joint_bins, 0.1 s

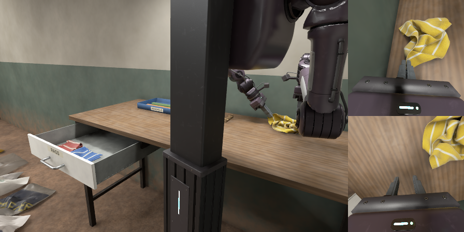R joints 0 5 -24 117 10 -115 -74, 397 -111 972, 0 0 -100, 100 -3 0, 37. L joints 71 42 -109 82 -16 6 49, 575 90 897, 35 -59 -73, -94 -27 -23, 2. Torso joints 848. Base. Camera -515 -378 1202, 62 73 -28, 76 -65 0

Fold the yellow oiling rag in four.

128 128 128 128 128 128 128 86 130 132 129 134 126 126 128 0 128 128 128 128
